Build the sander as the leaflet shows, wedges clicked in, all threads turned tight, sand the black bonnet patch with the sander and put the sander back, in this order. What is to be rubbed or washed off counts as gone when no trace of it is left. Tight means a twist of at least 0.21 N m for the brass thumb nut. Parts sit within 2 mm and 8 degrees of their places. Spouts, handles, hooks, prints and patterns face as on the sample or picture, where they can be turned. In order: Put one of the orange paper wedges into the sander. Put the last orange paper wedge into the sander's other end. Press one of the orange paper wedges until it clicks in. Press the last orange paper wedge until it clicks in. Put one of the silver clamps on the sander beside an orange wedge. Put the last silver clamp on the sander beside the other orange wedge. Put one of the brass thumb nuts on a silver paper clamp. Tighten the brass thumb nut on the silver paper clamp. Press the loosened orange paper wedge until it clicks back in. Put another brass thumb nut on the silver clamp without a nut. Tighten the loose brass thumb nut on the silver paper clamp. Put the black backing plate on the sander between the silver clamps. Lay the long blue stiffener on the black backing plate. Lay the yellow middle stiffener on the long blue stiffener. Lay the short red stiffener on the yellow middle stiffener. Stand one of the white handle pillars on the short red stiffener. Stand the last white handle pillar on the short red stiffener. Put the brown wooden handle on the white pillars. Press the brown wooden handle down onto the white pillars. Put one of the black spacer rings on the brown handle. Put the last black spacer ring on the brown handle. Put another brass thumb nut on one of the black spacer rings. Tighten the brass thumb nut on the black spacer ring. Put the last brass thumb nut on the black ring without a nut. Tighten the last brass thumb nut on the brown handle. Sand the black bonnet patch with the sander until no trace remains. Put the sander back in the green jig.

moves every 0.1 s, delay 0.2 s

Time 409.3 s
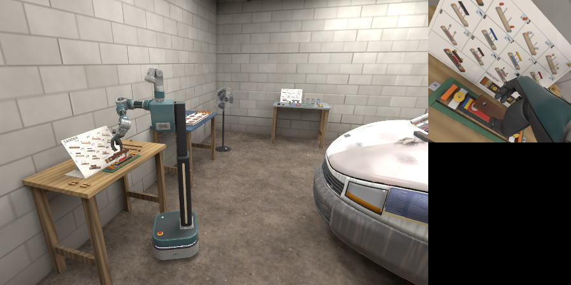C519 R315660666509600498405509531037t515521624i523573626m506573626r490541566l478539560e310583733

Rt500511500i500487499m500488499
Rt500511500i500487500m500488500
Rt500511500i500493500m500490500
Rt500503500i500495500m500495500
Rt500503500m500497500
Rm500499500
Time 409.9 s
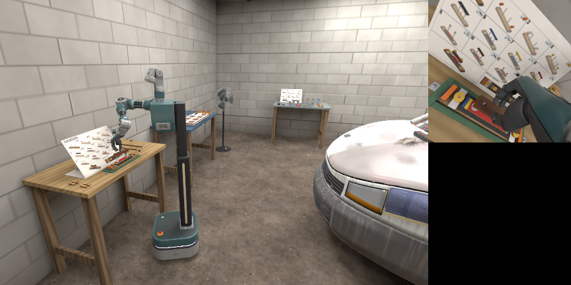C519 R315660666509600498405509531012t515532624i524559626m506560625r490541566l478539560e310583733

Rt501507498i499497499m500497499r500500499l501500499
Rt500501500i500499500m500499500r500500501l501500500
Rt500504499i500498499m500498499r500500499l500500499
Rt499499501i501501500m500501500r500500501l500500501
Rt500499501
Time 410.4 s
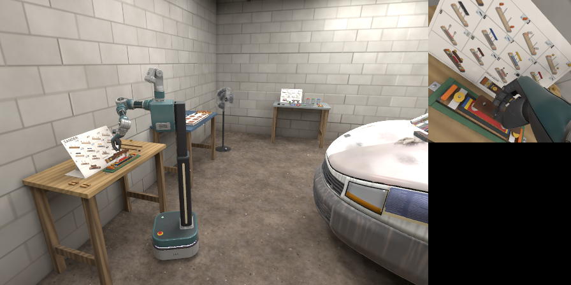C519 R315660666509600498405509531002t515538624i523555625m506555625r490541565l479539559e310583733

Ri500502501m500502501
R501500499
R501503499
R501506499
R502507499
R502507499
R501507499
R501508499
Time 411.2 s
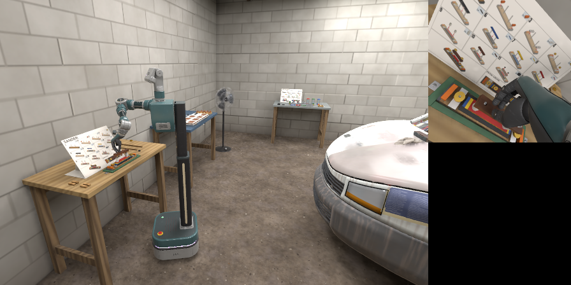C519 R315662666509600498405509531005t515537625i524557626m506557625r490541566l479539560e310585733

R501507499
R502507499
R501507499e500502498
R501507499e500502498
R501504499e500501499
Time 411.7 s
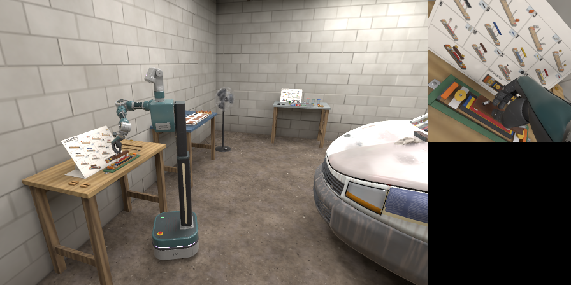C519 R315665666509600498405509531005t515537625i524557626m506557625r490541566l479539560e310587733

hold
hold
R502494500t500495500i501507500m500505500
R502485500t500491500i501513500m500509500
R501475499i500511500
R501472499i500504500
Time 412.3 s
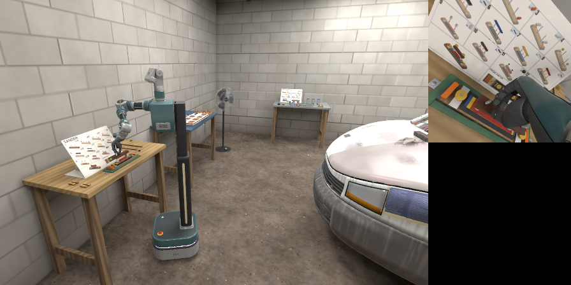C519 R315666666509600498405509531007t515536625i524558625m506558625r490541566l479539560e310587732

R501475499e502483502
R501482500
R502490499
hold
hold
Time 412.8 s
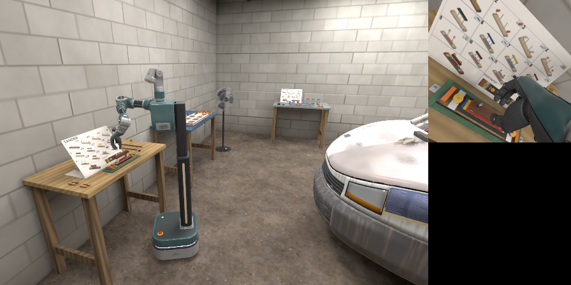C519 R315655666509600498405509531023t515528625i524567625m506566625r490541566l479539560e310580734

hold
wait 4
R501500499 B498501496
B494502485
B487505468
B481507451
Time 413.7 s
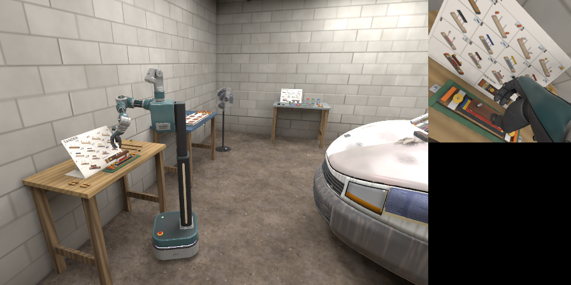C519 R315654666509600498405509531023t515528625i524567625m506566625r490541566l479539560e310579734

R503499500 B475509438
B471510429
B469511424
B470511424
B473511429
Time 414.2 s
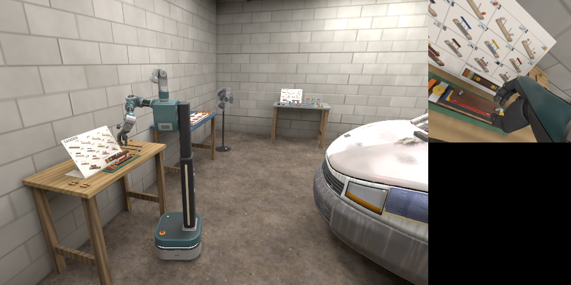C519 R324654681508600496412509546023t515528625i524567625m506566625r490541566l479539560e331579748

B476510438
B481508451
B487504466
B494502484
hold
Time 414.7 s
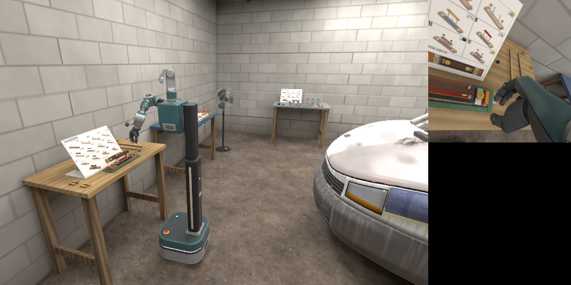C519 R340654697507600494425509566023t515528625i524567625m506566625r490541566l479539560e362579762

hold
hold
hold
hold
hold
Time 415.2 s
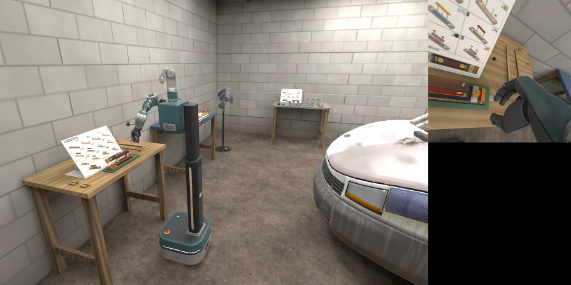C519 R341655699507600494427509568023t515528625i524567625m506566625r490541566l479539560e365579763

hold
hold
Rt500499500i500501501
Rt500492501i499509502m500494495
Rt499479502i497522502m499482480
Rt500471500i496531499m499481466
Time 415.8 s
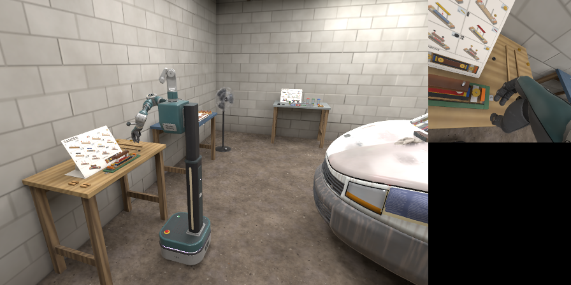C519 R342654699507600494427509568024t515528625i524567626m506566625r490541566l479539560e366579763

Rt500469497i493527497m500487460
Ri494516496m501495474
Rm501500487
Rm501500495
Rm500500497
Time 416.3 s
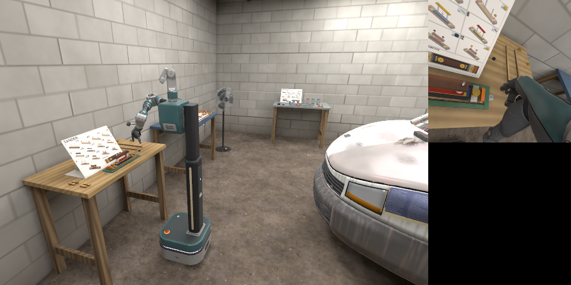C519 R342654699507600494427509568068t515491624i517603625m506544580r490541566l479539560e366579763

hold
R496502502500499500500t500505501i499488502
R487505508500497500500t500510501i499483498
R475510515500495500500t500513501i500484495
R465514521499493501500t500511498i500488487
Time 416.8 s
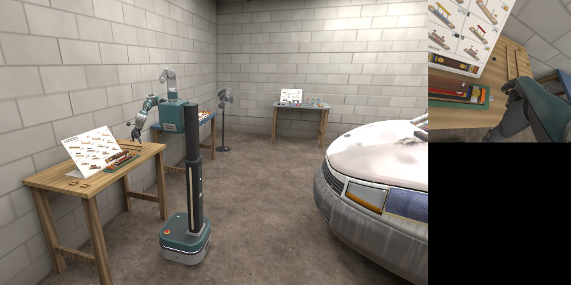C519 R341655700507600494426509567064t515491624i515598625m506544575r490541566l479539560e366579763

R458517525499491502500t500511493i501489486e513505517
R455518528500491503500t501512485i502490490e511504514
R455517527502491503500t501510485i502490495e507506509
R456517527502491503500t501510490i500498499e506508508
R456518526502490504500t501509496i500499499e503510504
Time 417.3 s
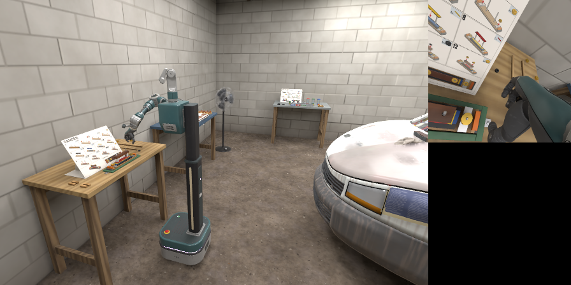C519 R321662712506600495418508557032t516512614i517575608m506544575r490541566l479539560e371581771

R455517527502491504500t499501500i500497499m500500499r500500499l500500499e502508503
R455518527502491504500t499500499i500498500e498511499
R455518527502491504500t500503499i500498500e496511496
R457520526501490503500
R461524523500491502500t501501500m500500501r500500501
